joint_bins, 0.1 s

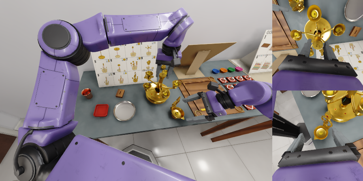R joints 114 75 75 126 108 81 -78, 382 -152 102, -10 64 -77, 99 16 0, 94. L joints 129 11 70 77 95 108 -150, 496 1 184, 0 0 -100, -11 99 0, 43. Torso joints 608. Base. Head 18 52. Camera 122 23 497, 59 19 -79, 31 -95 0

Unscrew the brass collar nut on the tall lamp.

128 128 128 128 128 128 128 255 128 128 128 128 128 128 128 116 128 128 128 128 128 128
